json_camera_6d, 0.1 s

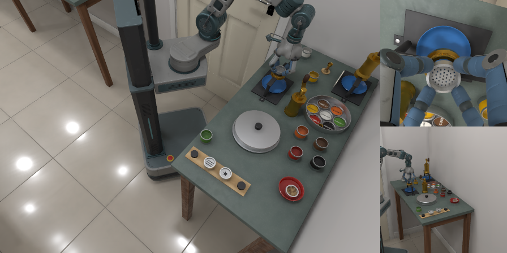R 417 -267 1167, -2 54 84, 94 -27 19, 42, tips 0 -32 156, 31 0 156, 0 30 156, -30 0 156. Base. Camera 959, 2 -54 -84
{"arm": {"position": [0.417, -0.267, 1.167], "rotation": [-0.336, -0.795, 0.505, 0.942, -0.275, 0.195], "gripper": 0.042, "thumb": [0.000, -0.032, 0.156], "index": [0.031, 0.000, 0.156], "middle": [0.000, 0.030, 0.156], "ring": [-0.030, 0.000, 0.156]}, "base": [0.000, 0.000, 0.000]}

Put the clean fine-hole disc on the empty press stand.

{"arm": {"position": [0.416, -0.267, 1.166], "rotation": [-0.336, -0.795, 0.506, 0.942, -0.275, 0.193], "gripper": 0.027, "thumb": [0.000, -0.024, 0.154], "index": [0.017, -0.001, 0.151], "middle": [0.000, 0.016, 0.150], "ring": [-0.016, -0.001, 0.150]}, "base": [0.000, 0.000, 0.000]}
